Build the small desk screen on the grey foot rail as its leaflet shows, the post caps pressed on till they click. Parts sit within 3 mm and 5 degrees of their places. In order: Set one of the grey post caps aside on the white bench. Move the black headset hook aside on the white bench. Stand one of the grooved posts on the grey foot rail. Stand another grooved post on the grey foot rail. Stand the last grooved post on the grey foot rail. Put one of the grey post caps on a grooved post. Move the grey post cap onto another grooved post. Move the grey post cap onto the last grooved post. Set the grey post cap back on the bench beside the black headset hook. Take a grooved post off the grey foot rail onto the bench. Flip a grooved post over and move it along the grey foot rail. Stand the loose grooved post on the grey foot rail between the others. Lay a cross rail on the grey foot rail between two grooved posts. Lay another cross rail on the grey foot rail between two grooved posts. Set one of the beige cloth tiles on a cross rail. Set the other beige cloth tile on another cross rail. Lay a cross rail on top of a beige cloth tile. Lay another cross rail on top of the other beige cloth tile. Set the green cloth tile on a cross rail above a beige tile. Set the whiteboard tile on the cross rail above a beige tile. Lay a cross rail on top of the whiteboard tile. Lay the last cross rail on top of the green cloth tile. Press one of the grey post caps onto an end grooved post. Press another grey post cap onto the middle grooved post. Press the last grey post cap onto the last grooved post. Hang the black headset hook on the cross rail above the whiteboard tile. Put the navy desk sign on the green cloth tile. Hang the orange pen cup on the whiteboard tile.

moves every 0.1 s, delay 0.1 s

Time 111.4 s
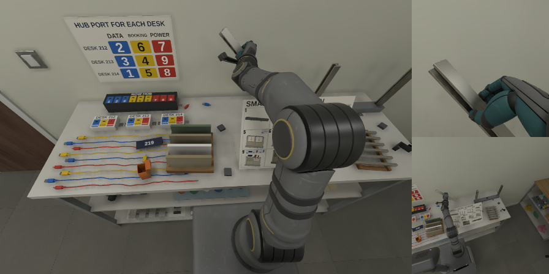C554 R534586410475556579565449556012t513529603i517554605m503552604e540548284

Rt500516495i500485495 B490429500
B490427500
B490425500
B489424499
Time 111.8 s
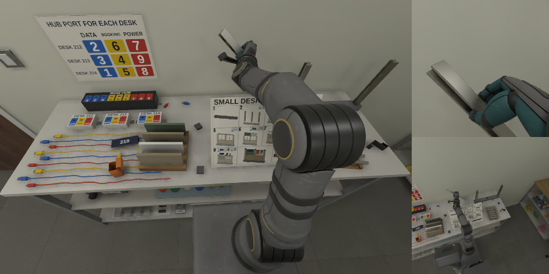C554 R534586410475556579565449556012t512528604i517553605m503552604e540548285

Rt502517494 B489423499
B489423500
B489423500
B489423500
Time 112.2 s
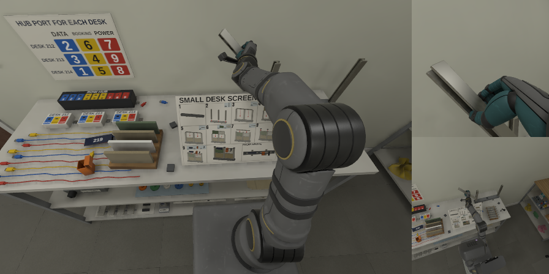C554 R534586410475556579565449556012t512528604i517553605m503552604e540548285

B490424500
B490426500
B490428500
B490431500
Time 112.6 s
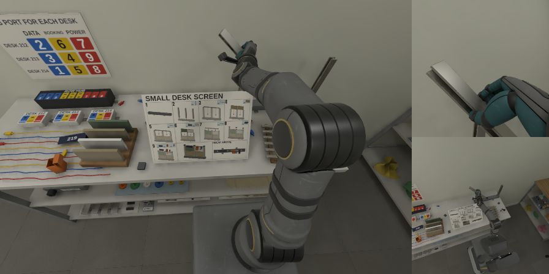C554 R534586410475556579565449556012t512528604i517553605m503552604e540548285

B491433500
B491437499
B492440499
B492444500
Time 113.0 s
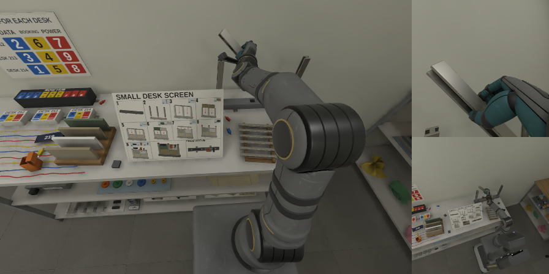C554 R534586410475556579565449556012t512528604i517553605m503552604e539548285

B493448500
B493454500
B494459500
B495464500
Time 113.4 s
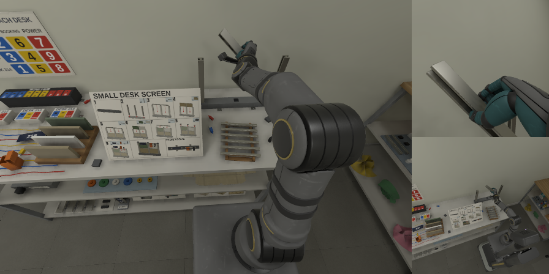C554 R534586410475556579565449556012t512528604i517553605m503552604e539548285

B496469500
B497474500
B497480500
B498486500
